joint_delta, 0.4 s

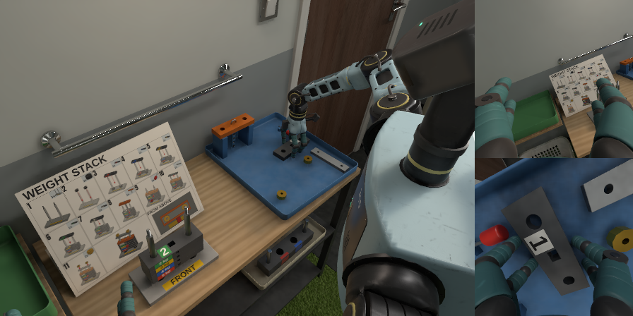R joints 64 87 -104 73 -78 52 33, 326 -613 20, 0 0 -100, -62 78 0, 66, tips 19 -51 131, 19 31 131, -19 50 131, -19 -31 131. L joints 4 20 45 129 -89 83 -142, 443 320 417, 77 -63 -7, -62 -72 -32, 112, tips 19 66 131, 19 -66 131, -19 -66 131, -19 66 131. Torso joints 681. Base. Camera 190 451 871, 24 -71 -66, -94 -34 3

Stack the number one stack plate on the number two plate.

R500501500501499500501476t499508501i500495500m500495500r500505500 B500500500
